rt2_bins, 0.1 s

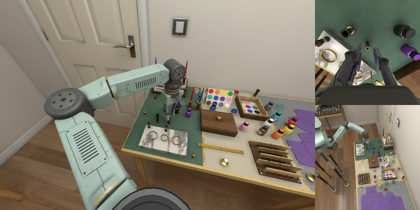R 674 -122 73, 0 0 -100, 43 -90 0, 28. Base. Camera 238 -9 547, 73 -8 -68, -11 -99 0

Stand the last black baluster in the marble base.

0 127 128 123 128 128 128 195 128 128 128
